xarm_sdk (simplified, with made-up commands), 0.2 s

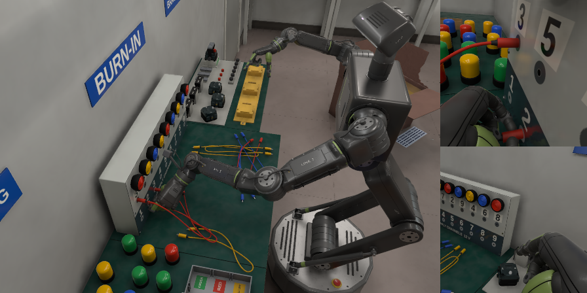R 445 -324 236, 13 55 -83, 92 25 31, 72, tips 15 -12 123, 16 105 124, 6 44 75, -10 40 66, -21 39 60. L 703 365 41, 68 6 -73, 7 -100 -2, 0, tips 15 -37 106, 18 -58 110, 7 -45 63, -10 -43 56, -22 -42 51. Base. Camera 283 1063 1030, 17 -72 -67, -97 -24 1
right.set_servo_cartesian([444.6, -324.3, 235.8, 159.7, -28.0, 115.0])
right.set_gripper_position(637)
right.move_thumb(15.1, -12.3, 123.0)
right.move_index(15.5, 105.5, 123.8)
right.move_middle(5.9, 43.9, 74.6)
right.move_ring(-9.9, 40.1, 66.4)
right.move_little(-21.1, 39.2, 60.1)
left.set_servo_cartesian([703.0, 365.0, 41.2, -178.7, -43.2, 3.4])
left.set_gripper_position(0)
left.move_thumb(15.1, -37.0, 105.6)
left.move_index(18.0, -57.8, 109.8)
left.move_middle(6.8, -45.5, 62.9)
left.move_ring(-10.3, -43.0, 55.6)
left.move_little(-22.0, -41.7, 50.9)
base.move(0.0, 0.0, 0.0)

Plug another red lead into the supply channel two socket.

right.set_servo_cartesian([445.2, -324.7, 235.3, 159.7, -28.1, 115.0])
right.move_thumb(14.9, -12.0, 123.1)
right.move_index(15.7, 105.6, 124.2)
right.move_middle(5.9, 43.9, 74.5)
right.move_ring(-10.0, 40.4, 66.4)
right.move_little(-21.4, 39.3, 60.3)
left.set_servo_cartesian([707.4, 360.7, 43.4, -179.4, -43.2, 3.4])
left.move_thumb(21.1, -58.9, 90.6)
left.move_index(25.0, -31.8, 89.8)
left.move_middle(6.8, -44.5, 63.9)
left.move_ring(-10.7, -42.4, 56.1)
left.move_little(-21.5, -41.6, 51.0)
base.move(0.1, 0.0, 0.0)
